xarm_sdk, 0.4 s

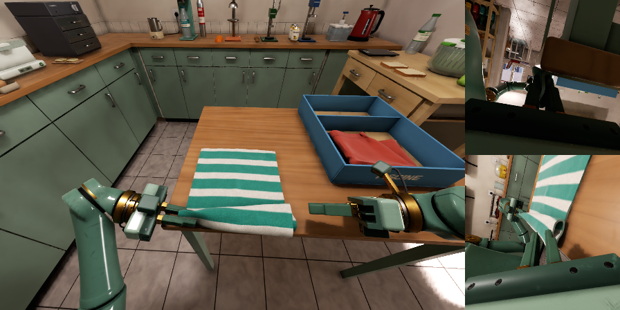R 394 -168 70, 16 92 -36, 51 -39 -77, 11. L 376 110 24, 1 -94 -34, 100 1 -1, 10. Base. Head 3 46. Camera 231 4 396, 70 4 -72, 5 -100 0
right.set_servo_cartesian([393.7, -168.4, 69.5, -115.2, -32.0, 3.8])
right.set_gripper_position(86)
left.set_servo_cartesian([375.8, 110.5, 24.4, -177.5, 70.0, 93.0])
left.set_gripper_position(76)
base.move(0.0, 0.0, 0.0)
head.move(3.0, 45.7)

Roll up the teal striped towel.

right.set_servo_cartesian([393.8, -174.1, 74.5, -114.0, -35.0, 4.2])
left.set_servo_cartesian([375.7, 110.4, 24.2, -177.3, 69.9, 93.3])
left.set_gripper_position(38)
base.move(-0.2, 0.0, 0.0)
